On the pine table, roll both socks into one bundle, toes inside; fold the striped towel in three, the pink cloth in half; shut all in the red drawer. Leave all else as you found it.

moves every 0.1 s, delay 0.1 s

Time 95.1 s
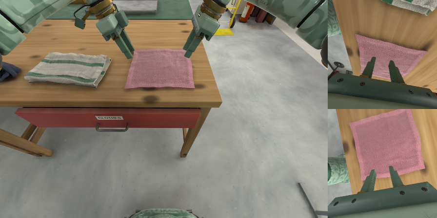C555 R518569365464593499500501600038e573527302 L471567365536593498501501600037e420529302 E500554

R493502514 L506501514
hold
hold
R500499500
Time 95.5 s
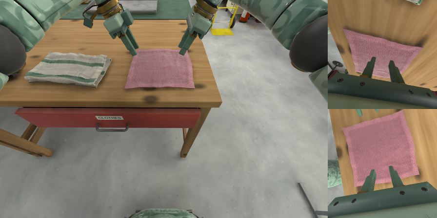C555 R517570369463593500500501600038e567528303 L473567369538593500501500600037e425529303 E500554

hold
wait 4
R500498499 L500498499
hold
hold
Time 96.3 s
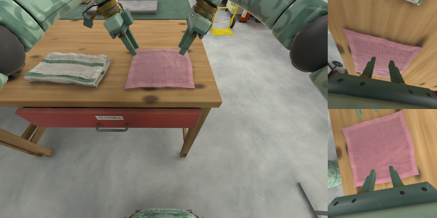C555 R516570369463593500501500600038e567528303 L473567369538593500501500600037e424529303 E500554

hold
R501506499 L501506499
R502513498 L502513498
R503520499e508508499 L503520498
